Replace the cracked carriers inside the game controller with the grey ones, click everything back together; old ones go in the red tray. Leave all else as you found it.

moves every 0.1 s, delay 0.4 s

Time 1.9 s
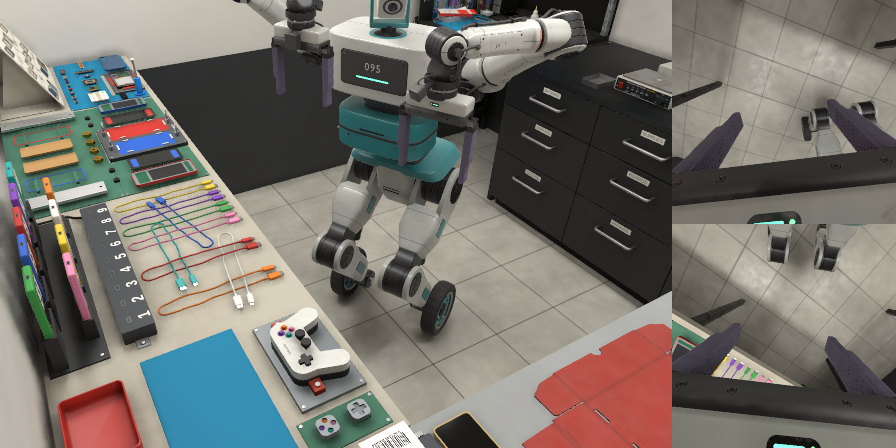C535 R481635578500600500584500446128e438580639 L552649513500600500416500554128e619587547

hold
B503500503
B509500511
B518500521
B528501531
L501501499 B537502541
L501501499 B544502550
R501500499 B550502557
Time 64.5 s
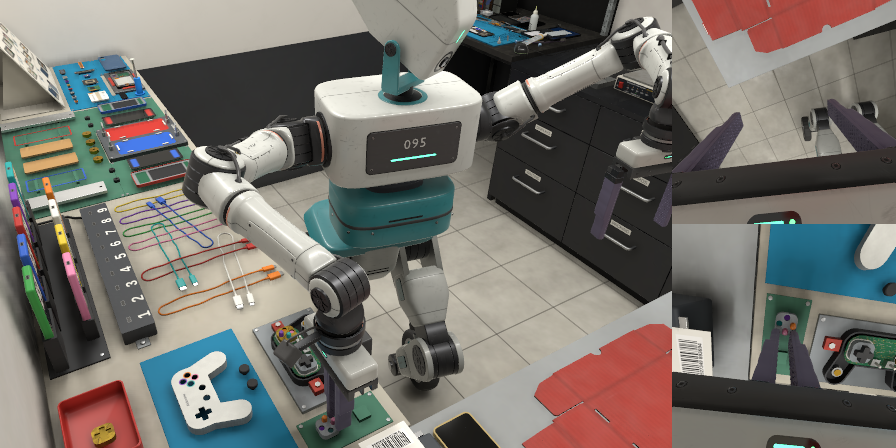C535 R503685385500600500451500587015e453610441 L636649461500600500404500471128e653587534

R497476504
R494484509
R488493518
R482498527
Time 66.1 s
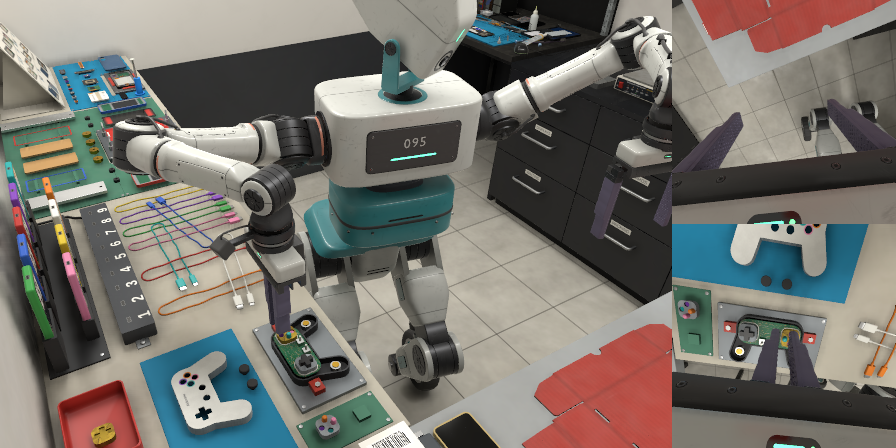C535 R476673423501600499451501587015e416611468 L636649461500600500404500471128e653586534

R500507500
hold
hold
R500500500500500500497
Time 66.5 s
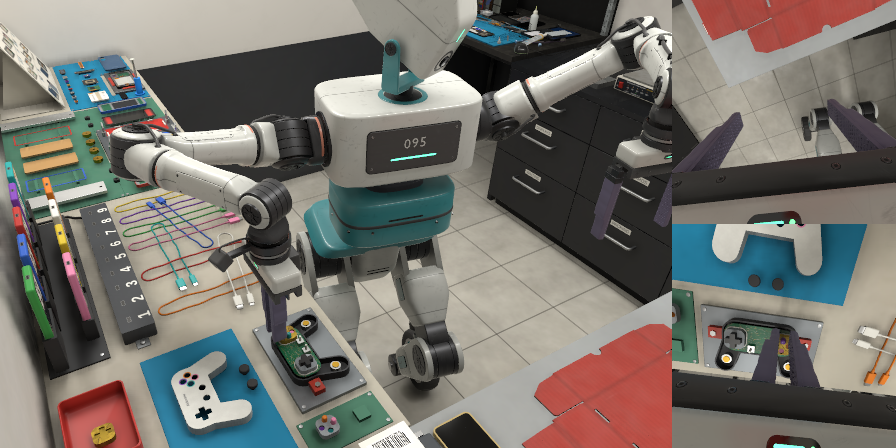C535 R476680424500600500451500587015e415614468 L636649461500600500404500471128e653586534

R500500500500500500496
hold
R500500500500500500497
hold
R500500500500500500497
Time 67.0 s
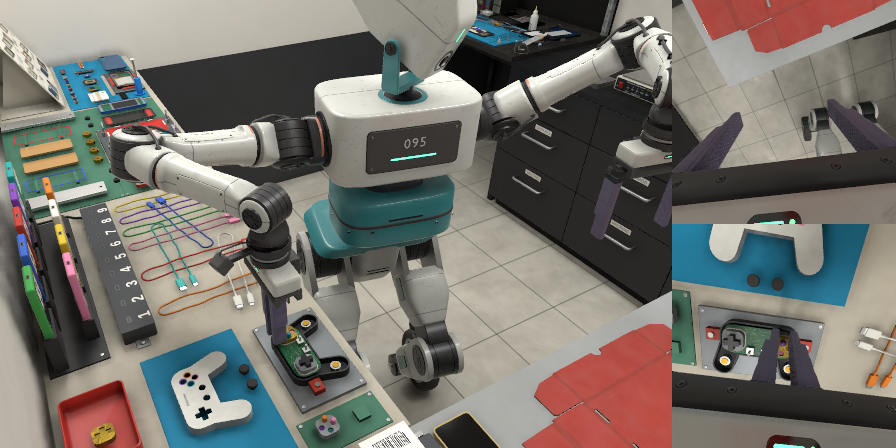C535 R476681424500600500451500587011e415614468 L636649461500600500404500471128e653586534

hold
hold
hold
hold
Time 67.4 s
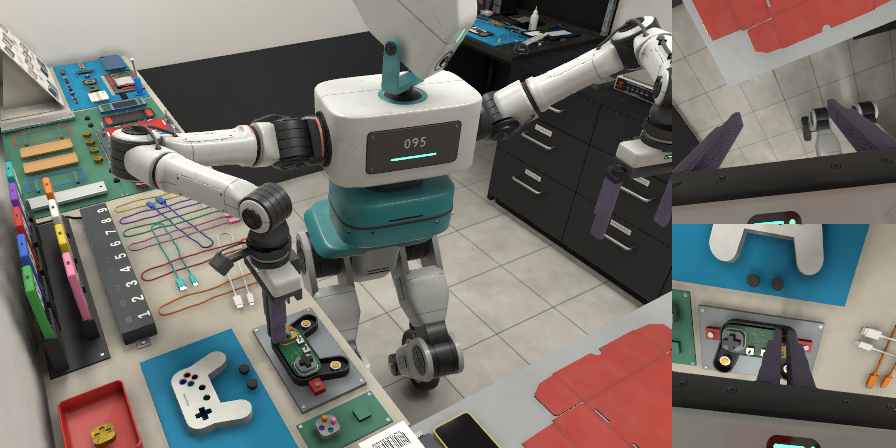C535 R476681424500600500451500587007e415614468 L636649461500600500404500471128e653586534

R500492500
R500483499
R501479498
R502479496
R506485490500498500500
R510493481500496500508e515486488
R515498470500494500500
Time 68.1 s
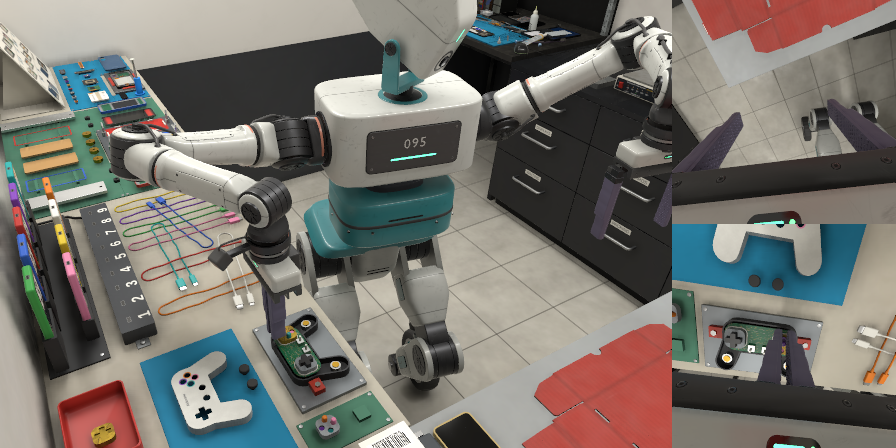C535 R476676424500600500451500587007e415613468 L636649461500600500404500471128e653586534

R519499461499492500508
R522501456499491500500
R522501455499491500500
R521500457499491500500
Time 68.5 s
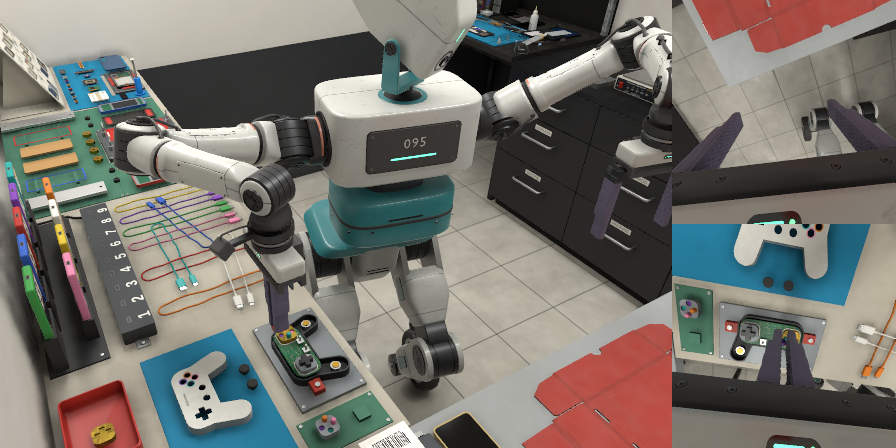C535 R479671417500600501447500585007e422607462 L636649461500600500404500471128e653587534

R520500460499492500500
R515504469499494500500
R510508479499496500500
R505511488
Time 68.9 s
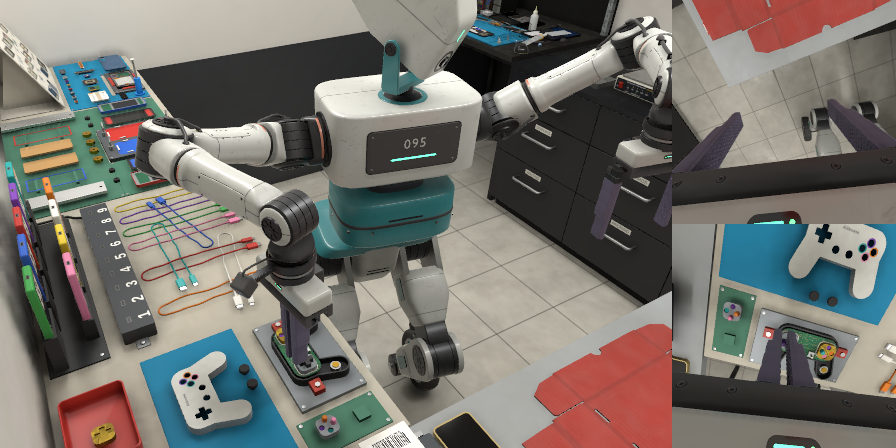C535 R488671398500600501436499577008e438605450 L636649461500600500404500471128e653586534

R502513495499499499500e502502498
R500509499
R500503500
hold
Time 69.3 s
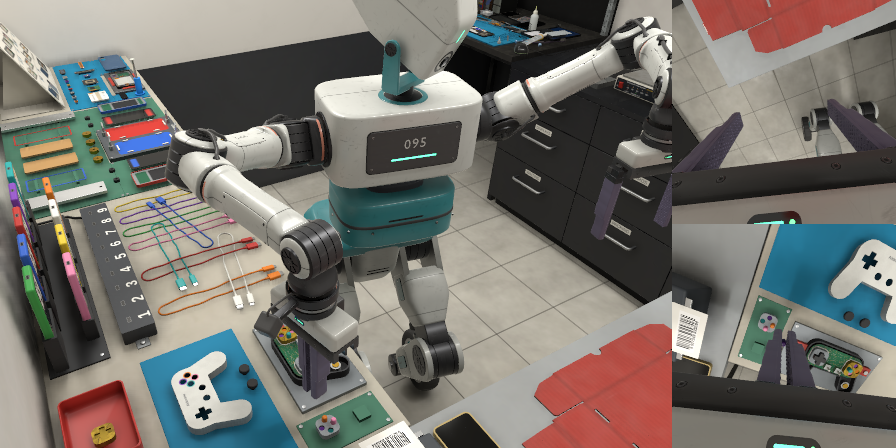C535 R494673386500600501430499571007e448606444 L636649461500600500404500471128e653586534

hold
R500503491
R500506482
R501511484
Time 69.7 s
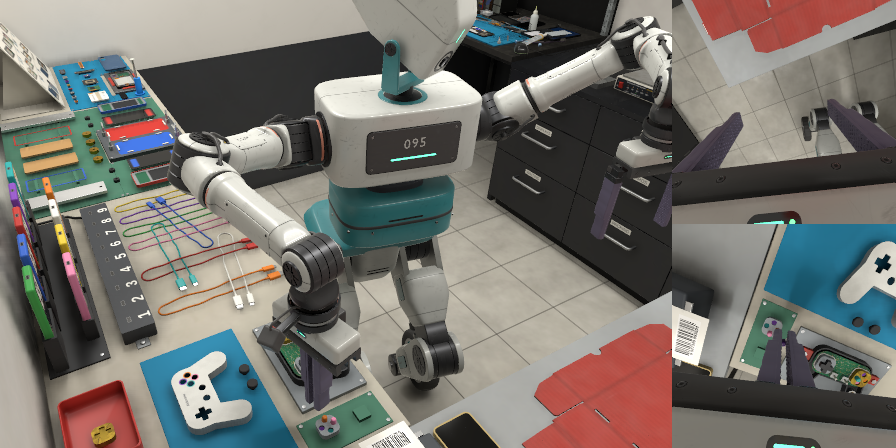C535 R495676386500600500430500571008e447606445 L636649461500600500404500471128e653586534

R501514491
R500514496
R499513499
R500510500
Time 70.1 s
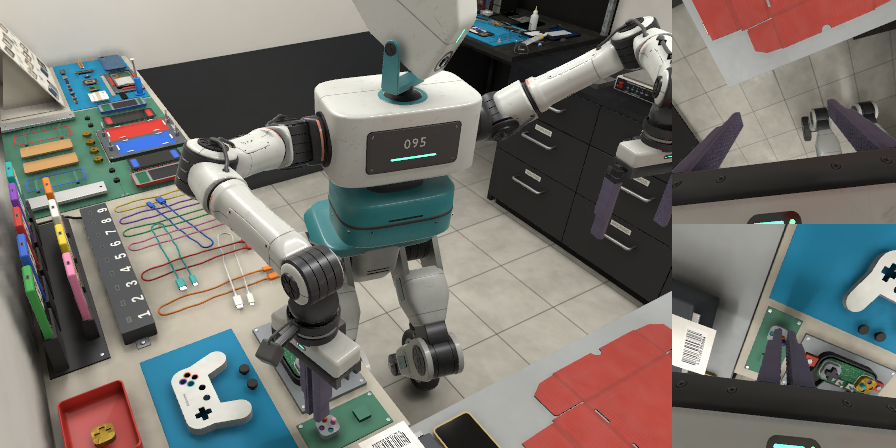C535 R495679380500600501430500571008e452609442 L636649461500600500404500471128e653586534

R500507500
hold
R500501500
hold
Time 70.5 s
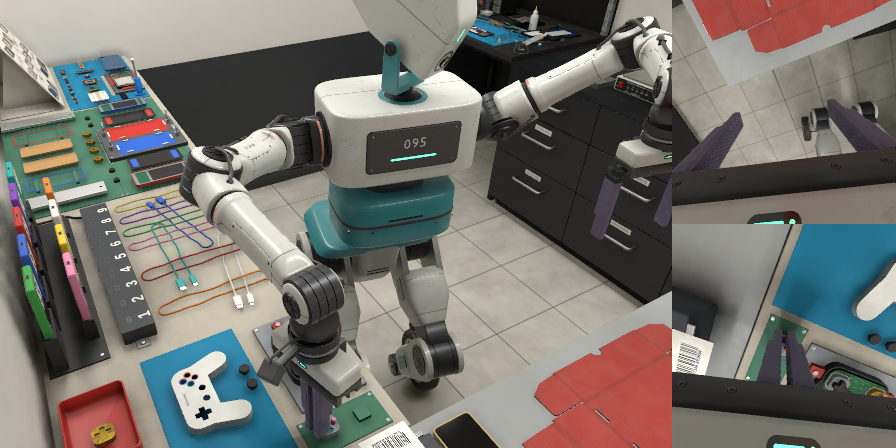C535 R495684379500600500430500571008e452611441 L636649461500600500404500471128e653586534

hold
R500501500500500501510
R500501500500500501507
R500500500500500500500
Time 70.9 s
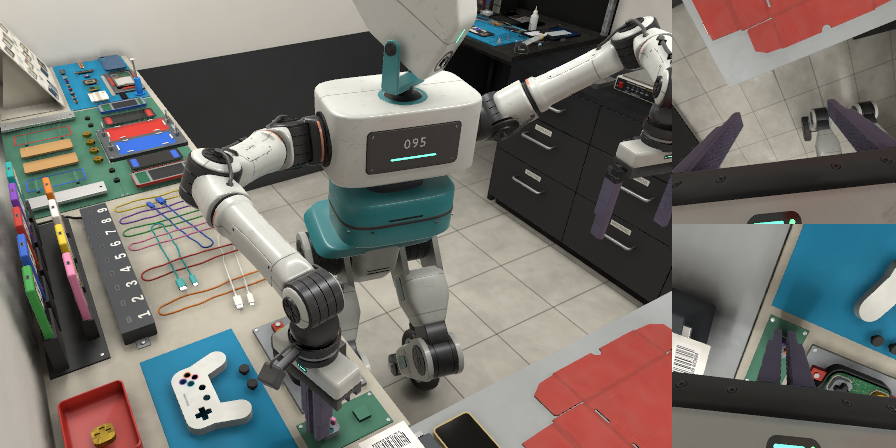C535 R495685379500600500430500571008e452612441 L636649461500600500404500471128e653586534

hold
R500496500
R500488500
R500479500
R500472500
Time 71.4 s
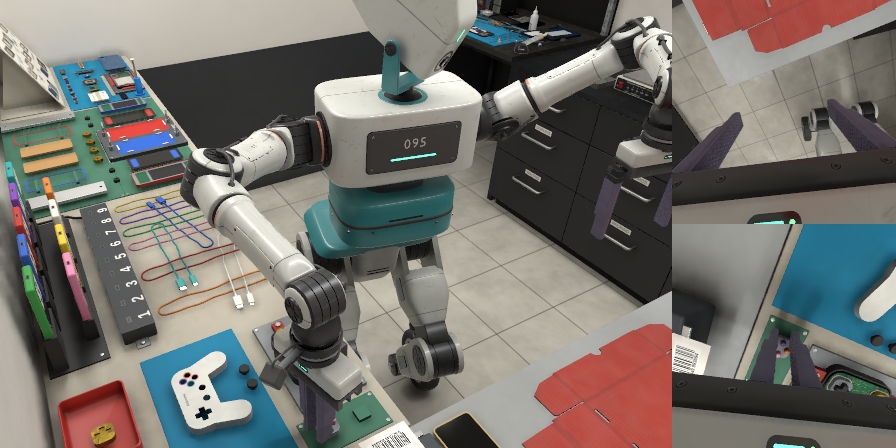C535 R495685379500600500430500571015e452611441 L636649461500600500404500471128e653586534

R499474503
R498482507
R494490516
R490496526
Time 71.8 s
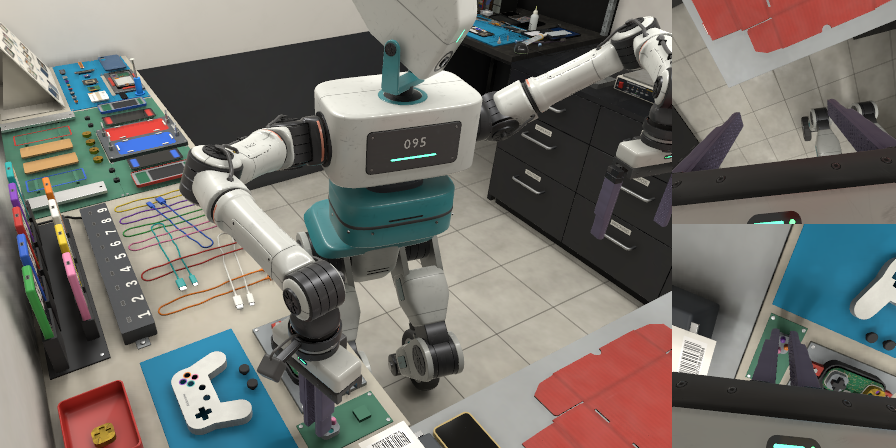C535 R495678379500600500430500571015e453608442 L636649461500600500404500471128e653586534

R487499536
R485500543e463496522
R483500546
R483500547
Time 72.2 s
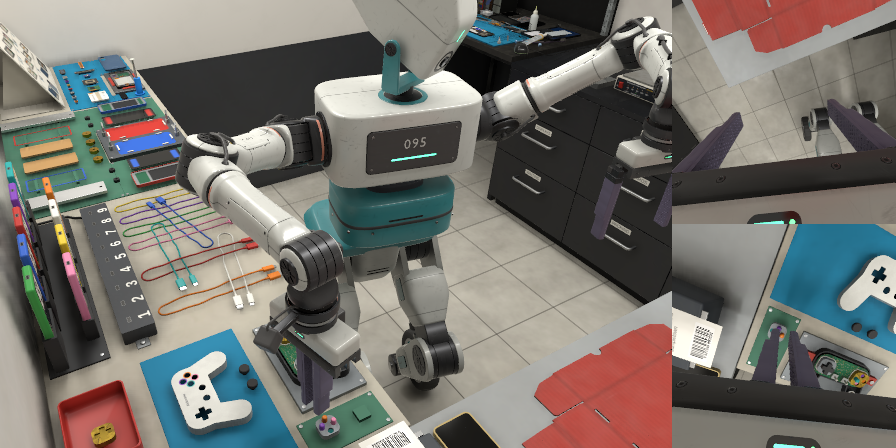C535 R493671385500600500430500571015e446605446 L636649461500600500404500471128e653586534

R484501545
R485501542
R488502534
R492506523
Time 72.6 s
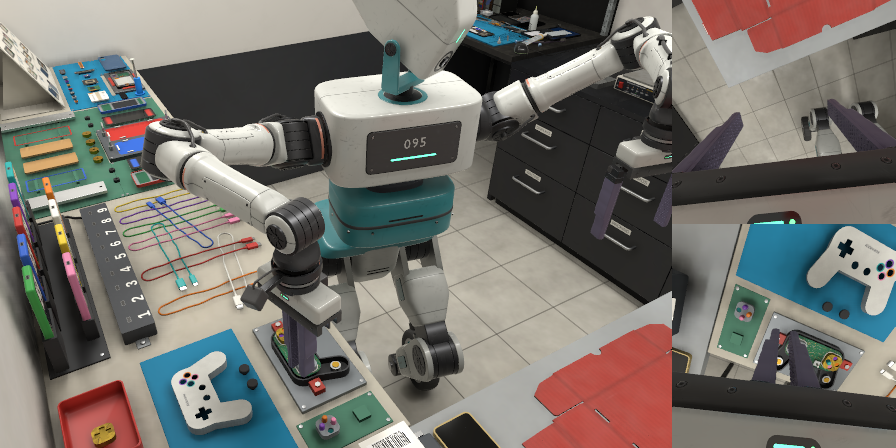C535 R486671403500600499430501571015e429606456 L636649461500600500404500471128e653587534

R495512513
R498518506
R499519502
R500515500e499502500
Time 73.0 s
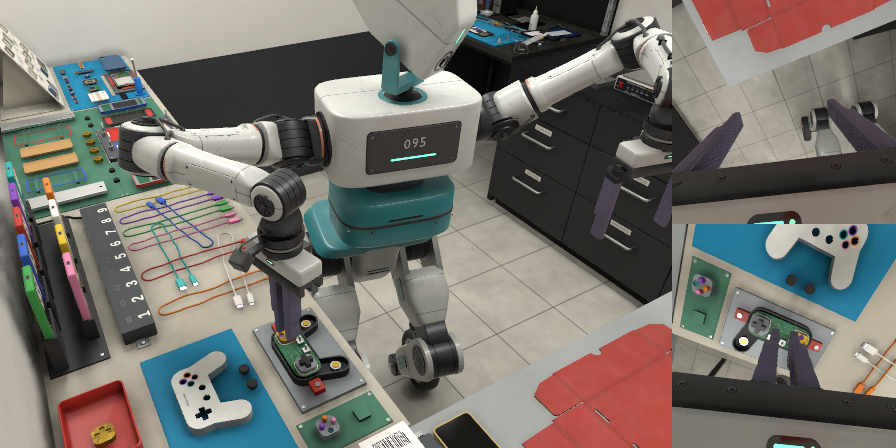C535 R480672420500600499430501571015e419610465 L636649461500600500404500471128e653587534

R500509499e500499500
R500503500
hold
hold
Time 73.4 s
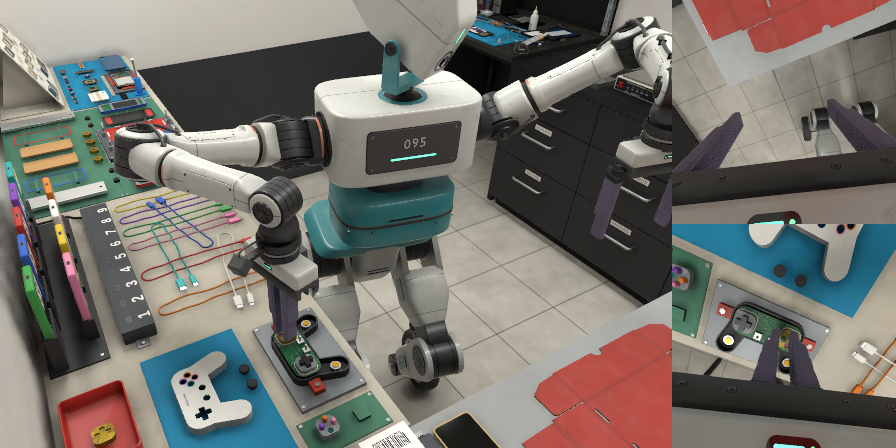C535 R479678422500600500430500571015e417613465 L636649461500600500404500471128e653586534

R500500500500500500497
R500500500500500500496
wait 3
R500500500500500500497
hold
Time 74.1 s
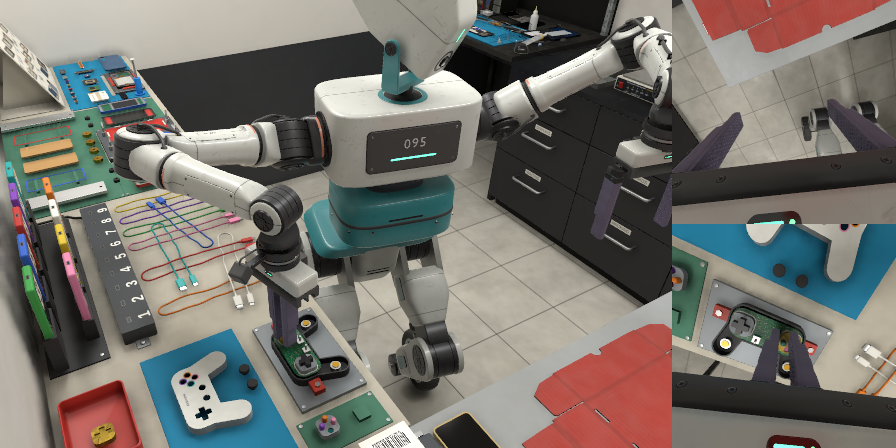C535 R479681422500600500430500571015e417612465 L636649461500600500404500471128e653586534

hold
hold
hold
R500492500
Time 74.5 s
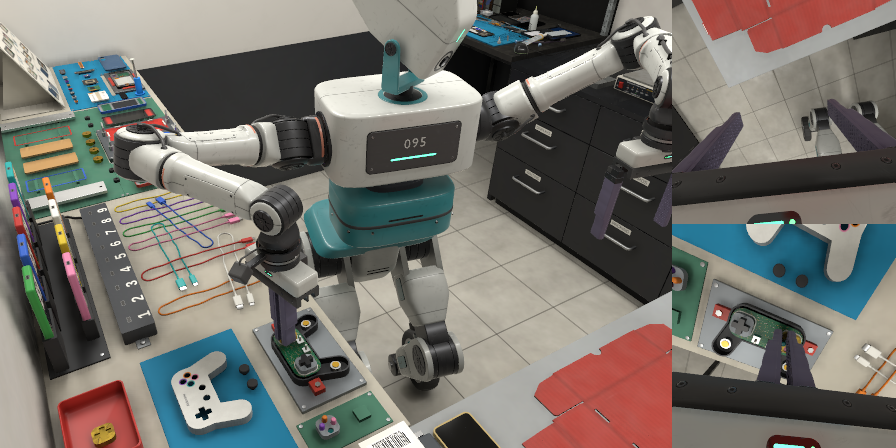C535 R479681422500600500430500571008e417612465 L636649461500600500404500471128e653586534

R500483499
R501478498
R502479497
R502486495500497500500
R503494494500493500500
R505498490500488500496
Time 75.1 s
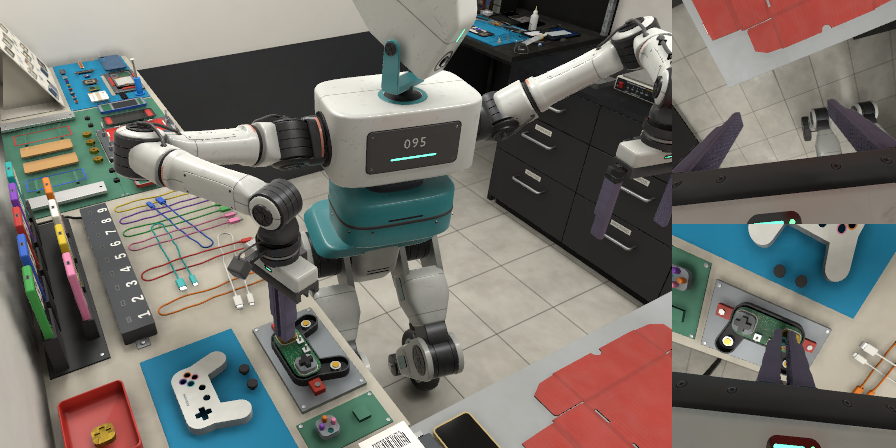C535 R479676422500600500430500571008e418611465 L636649461500600500404500471128e653586534

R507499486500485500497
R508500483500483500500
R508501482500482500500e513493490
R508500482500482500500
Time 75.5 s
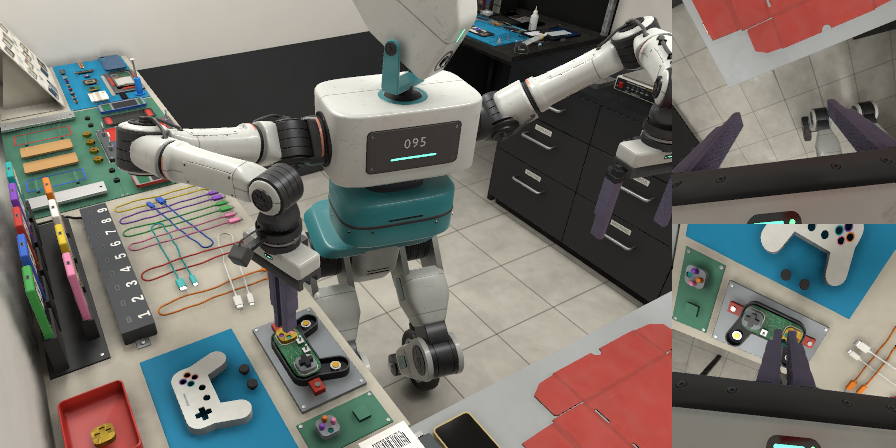C535 R481671420500600500424500565008e420609463 L636649461500600500404500471128e653586534

R509500482499483500500
R509500482499483500500
R508500482500483500500
R509500482500483500500
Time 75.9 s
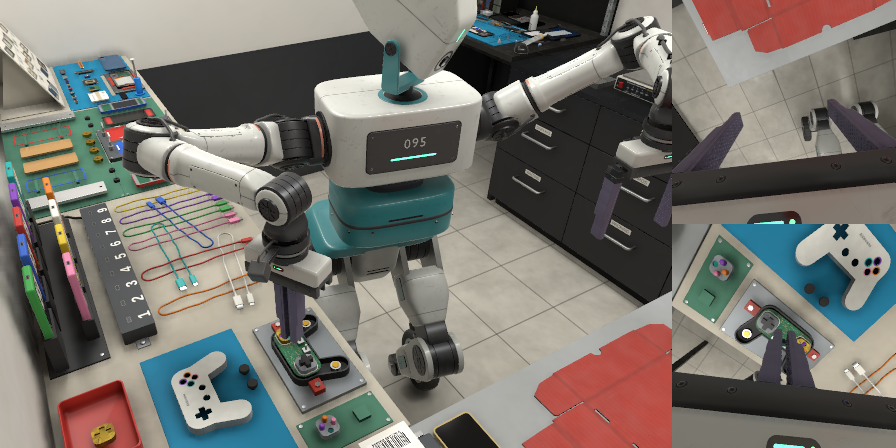C535 R484671412500600500410500543007e426606458 L636649461500600500404500471128e653586534

R509500482499482500500
R508500482499482500500
R508500482500483500500
R509500482500483500500
